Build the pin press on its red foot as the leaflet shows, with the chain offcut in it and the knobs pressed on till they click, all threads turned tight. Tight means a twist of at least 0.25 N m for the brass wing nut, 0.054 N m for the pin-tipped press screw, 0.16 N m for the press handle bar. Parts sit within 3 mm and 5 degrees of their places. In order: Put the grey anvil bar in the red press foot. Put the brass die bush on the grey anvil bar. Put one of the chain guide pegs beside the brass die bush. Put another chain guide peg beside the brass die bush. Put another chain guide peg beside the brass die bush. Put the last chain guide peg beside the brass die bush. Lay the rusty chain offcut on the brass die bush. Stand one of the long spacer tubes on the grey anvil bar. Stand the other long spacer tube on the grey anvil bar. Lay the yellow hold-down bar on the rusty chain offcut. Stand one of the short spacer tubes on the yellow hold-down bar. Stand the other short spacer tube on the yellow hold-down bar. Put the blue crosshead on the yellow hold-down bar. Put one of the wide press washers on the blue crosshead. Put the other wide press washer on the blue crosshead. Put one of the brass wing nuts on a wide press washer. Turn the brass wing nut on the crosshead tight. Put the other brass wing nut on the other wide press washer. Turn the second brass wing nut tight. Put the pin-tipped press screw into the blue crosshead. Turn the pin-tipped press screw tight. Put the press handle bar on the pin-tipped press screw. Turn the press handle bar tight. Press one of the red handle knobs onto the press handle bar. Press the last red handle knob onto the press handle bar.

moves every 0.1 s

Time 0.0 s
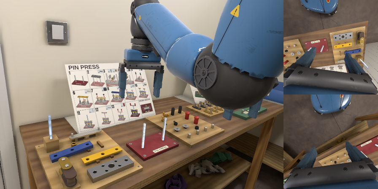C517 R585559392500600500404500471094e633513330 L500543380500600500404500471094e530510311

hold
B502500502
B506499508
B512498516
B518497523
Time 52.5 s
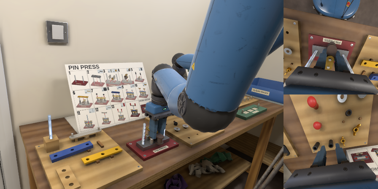C517 R547585481500600500421500438032e588511415 L519589406500600500421500439029e530527326

R500507499 L500500500500500500510
R500514499 L500500500500500500509
R500516500
R500515500500500500468
R500510500
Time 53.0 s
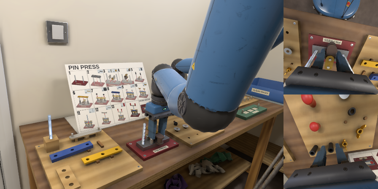C517 R547592481500600500421500438032e587510416 L519589406500600500421500439038e530527327

R500503500
hold
hold
hold
hold
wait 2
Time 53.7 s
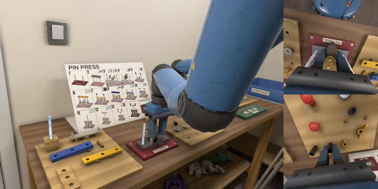C517 R547593481500600500421500438017e587509417 L519589406500600500421500439038e530527327

R500492500 L500489499
R499485498 L500478499
R496482492 L500475500
R492482483 L500476499
R485484470 L498476498500502500500
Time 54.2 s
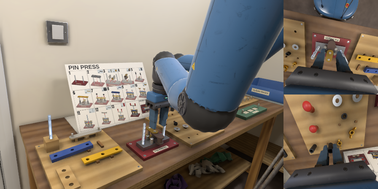C517 R544584476500600500421500438017e588513412 L519578405500600500421500439038e530527327

R479487458 L494477496500506500506
R476488453 L482482491500517500500
R476487452 L471489484500528500500
R475487452 L465495480500534500500
R475488452 L462500479500537500500
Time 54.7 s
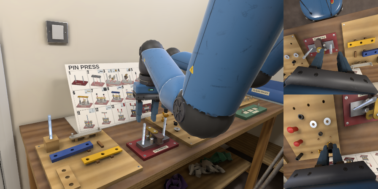C517 R531577450500600501421501438017e589521396 L505571398500600501402500481044e528528323

R475488452 L460508479500538501500
R475487452 L461516479500539501500
R476487452 L461524479499539501500
R476488452 L462529479500538501500
R475488452 L463530480500536501500
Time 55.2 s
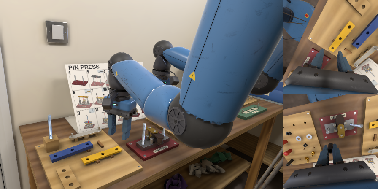C517 R520571425500600501421501438017e587524385 L486581387500600501411500546044e524529317

R475487453 L466527482500533501500
R476489455 L473521486500526501500
R479493459 L481515490500518501500
R485499470 L491507495500510501500
R491504481
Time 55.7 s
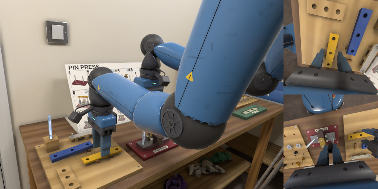C517 R508567402501600501421501438017e582523378 L473591380500600500438500579044e521529316

R496503491
hold
hold
hold
hold
L500500500
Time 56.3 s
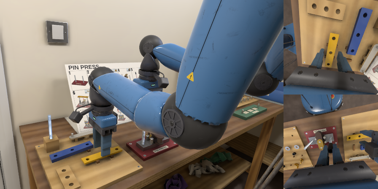C517 R507567400500600500421500438017e582523377 L473591380500600500439500579044e522529316

R500500500
L499500501
hold
hold
hold
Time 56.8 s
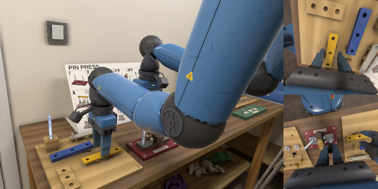C517 R507568400500600500421500438017e582523377 L473591380500600500438500579044e521529316

R500504500
R500507500
R500505500
hold
hold
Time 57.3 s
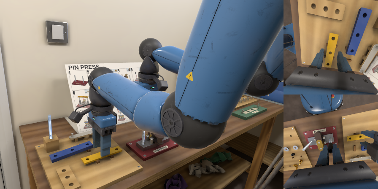C517 R507570400500600500421500438017e582523377 L473591380500600500438500579044e521529316

R500510500
R500522500
R500530500
R500534500
R500531500500500501500
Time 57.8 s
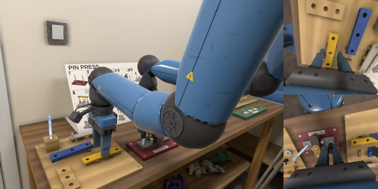C517 R507584400501600500421500438017e583523377 L473591380500600500438500579044e521529316

R500524500
R500513500
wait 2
R500500500500500500510
R500500500500500500509
hold
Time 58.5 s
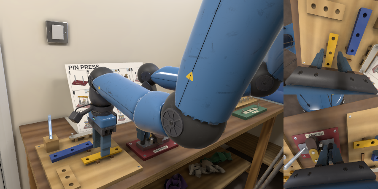C517 R507589400500600500421500438017e583523377 L473591380500600500438500579044e521529316

hold
hold
hold
R501498500
R501490500
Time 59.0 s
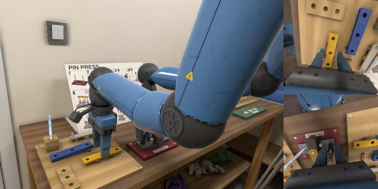C517 R507589400500600500421500438026e583523377 L473591380500600500438500579044e521529316

R500481500
R500472499
R500467500
R501469502
R504475506500500500506
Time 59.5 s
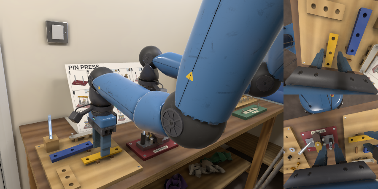C517 R507574401499600500421500438026e583523377 L473591380500600500438500579044e521529316

R512488520
R521500535
R527506544
R529508548
R529508549
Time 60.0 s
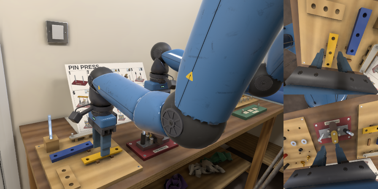C517 R518573420499600500421499438032e588525383 L473591380500600500438500579044e521529316

R529508548
R528508548
R528507548
R529507548
R529508549
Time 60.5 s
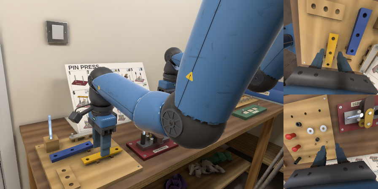C517 R534578447499600500421499438032e592523392 L473591380500600500438499579044e521529316

R529508549
R529507549
R528507548
R528507547
R527507545
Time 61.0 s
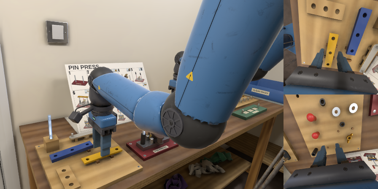C517 R549582475499600499421499438032e592517408 L473591380500600500438499579044e521529316

R525506542
R519504532
R512503522
R506501511
hold
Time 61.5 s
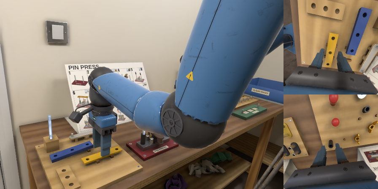C517 R559585490499600500421499438032e593509420 L473591380500600500438500579044e521529316

hold
hold
hold
hold
R499507500
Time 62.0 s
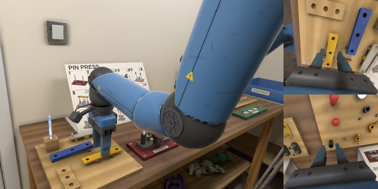C517 R558585490499600500421500438032e593509420 L473591380500600500438500579044e521529316

R499514500
R500516500
R500515499500500499468
R500510500
hold
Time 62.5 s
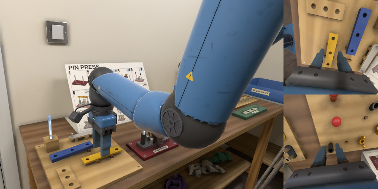C517 R558592490500600500421500438032e591506423 L473591380500600500438500579044e521529316

hold
R500500499
hold
hold
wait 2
R500490499
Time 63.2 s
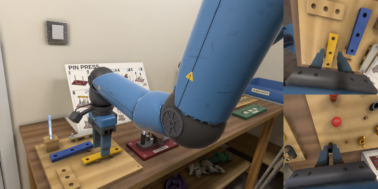C517 R558592490500600500421500438017e591506423 L473591380500600500438500579044e521529316

R498480495
R491478480
R484480463
R480482452
R477483447
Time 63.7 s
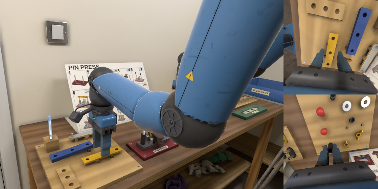C517 R553583479500600501421501438017e593517407 L473591380500600500438500579044e521529316

R476484445
R476484445
R476484446
R476484446
R476484445
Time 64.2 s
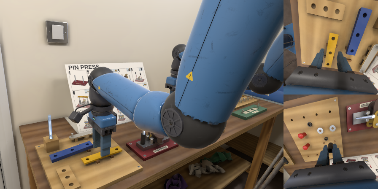C517 R540573446500600501421501438017e595525389 L473591380500600500438500579044e521529316

R476484446
R477485448
R479488452
R484497463
R489504476
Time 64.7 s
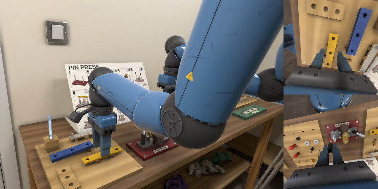C517 R529566419501600501421501438017e595527380 L473591380500600500438500579044e521529316

R494504488
R498501496
hold
R500500500
hold
R500504500
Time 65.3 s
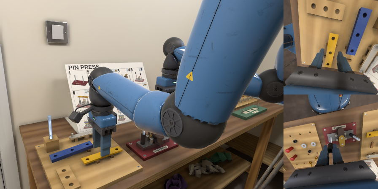C517 R527568416500600500421500438017e595527379 L473591380500600500438500579044e521529316

R500507500500500501500
R500505500
hold
hold
hold
hold
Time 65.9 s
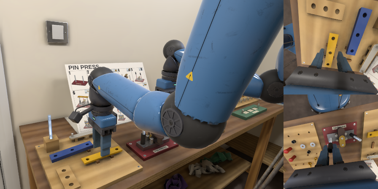C517 R527570416499600500421500438017e596528379 L473591380500600500438500579044e521529316

R500511500
R500522500
R500530500
R500534500
R500531500
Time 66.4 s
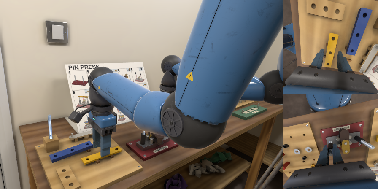C517 R527584416500600500421500438017e597528378 L473591380500600500438500579044e521529316

R500523500
R500512500
hold
hold
hold
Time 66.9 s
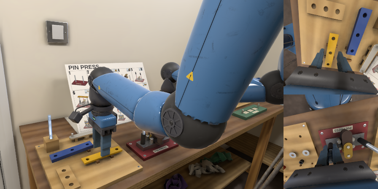C517 R527589416499600500421500438017e597528378 L473591380500600500438499579044e521529316

R500501499500500500510 L500507500
R500501499500500500509 L501513500
L501510500
L500504500500500500460
L500502500500500499460
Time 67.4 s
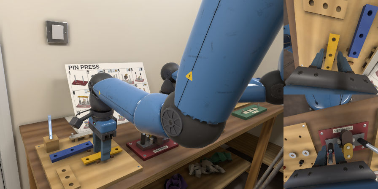C517 R527589416500600500421500438026e598528378 L473595380500600500438500579044e521529316

L500501500500500500460
hold
L500500499500500500463
hold
hold
L500500500
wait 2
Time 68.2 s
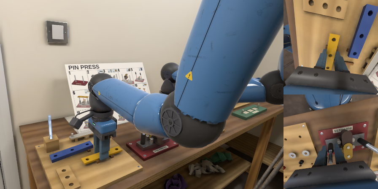C517 R527589416499600500421500438026e598528378 L473596380500600500438500579028e521529316

R500490500 L502491501
R500479500 L505482503
R500469500 L513472508
R501464501 L521465513
R505468508 L526460516
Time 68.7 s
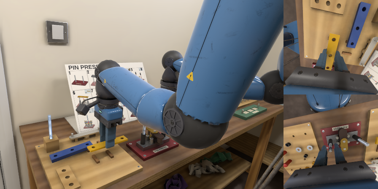C517 R527577416499600500421500438026e597528378 L478584383500600500438500579028e523529317

R510478517500500499506 L530460518
R517497530 L535467522
R522515541 L540477525
R524526544 L543488528
R524531542 L545496529
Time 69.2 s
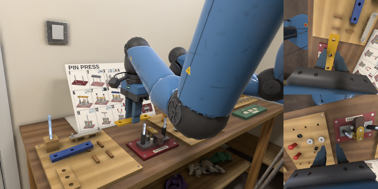C517 R536578434500600500421500438032e598527383 L498569396500600500438500579028e525528323

R522531539 L544500526
R519528535 L539502523
R515522527 L527507517
R510514518 L514510509
R505507509 L506507503
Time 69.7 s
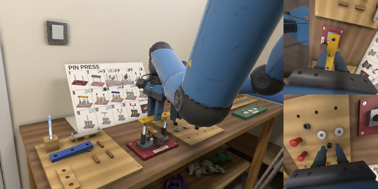C517 R546591451500600499421500438032e597525391 L516572407500600500438500579028e529526329

hold
hold
hold
L500503500
L499507500
